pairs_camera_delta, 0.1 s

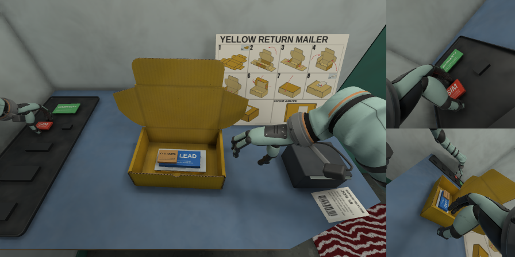R 131 67 418, -13 63 76, -93 -35 13, 45, tips 12 11 104, 17 68 106, 4 68 105. L -529 -14 636, 0 68 74, 0 74 -68, 50, tips 12 -8 105, 17 -71 105, 3 -71 105. Base. Head 0 35. Camera 1284, 0 -67 -74

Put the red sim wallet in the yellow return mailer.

R: position x=+0 y=+0 z=+0 grip=-1 thumb thumb_x=+0 thumb_y=+1 thumb_z=+0 index index_x=+0 index_y=+0 index_z=+0 middle middle_x=+0 middle_y=+0 middle_z=+0 | L: position x=+0 y=+0 z=+0 grip=-2 thumb thumb_x=+1 thumb_y=-2 thumb_z=+0 index index_x=+0 index_y=+2 index_z=+0 middle middle_x=+0 middle_y=+3 middle_z=+0 | base forward=+0 left=+0 turn_left=+0.0
